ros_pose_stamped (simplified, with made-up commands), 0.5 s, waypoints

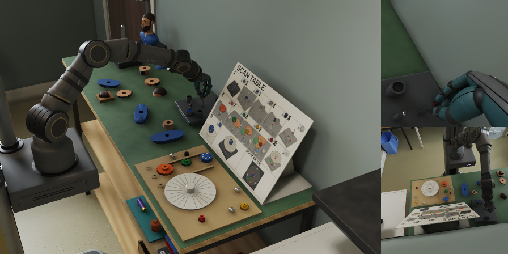R 659 107 81, 5 -1 -100, 95 31 5, 6, tips 13 30 104, 20 49 105, 5 49 105. Base. Camera -102 -1350 1037, 36 75 -56, 90 -44 0
pose: {position: {x: 0.6587, y: 0.1068, z: 0.0813}, orientation: {x: 0.586, y: 0.810, z: 0.010, w: 0.025}}
gripper: {position: 0.0062}
thumb: {thumb_x: 0.0126, thumb_y: 0.0301, thumb_z: 0.1045}
index: {index_x: 0.0197, index_y: 0.0490, index_z: 0.1053}
middle: {middle_x: 0.0050, middle_y: 0.0487, middle_z: 0.1050}
base: {forward: 0.0000, left: 0.0000, turn_left: 0.000}

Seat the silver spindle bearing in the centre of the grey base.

pose: {position: {x: 0.6576, y: 0.1060, z: 0.0605}, orientation: {x: 0.586, y: 0.810, z: 0.006, w: 0.022}}
gripper: {position: 0.0068}
thumb: {thumb_x: 0.0127, thumb_y: 0.0294, thumb_z: 0.1047}
index: {index_x: 0.0207, index_y: 0.0490, index_z: 0.1053}
middle: {middle_x: 0.0061, middle_y: 0.0487, middle_z: 0.1058}
base: {forward: -0.0001, left: -0.0001, turn_left: 0.000}
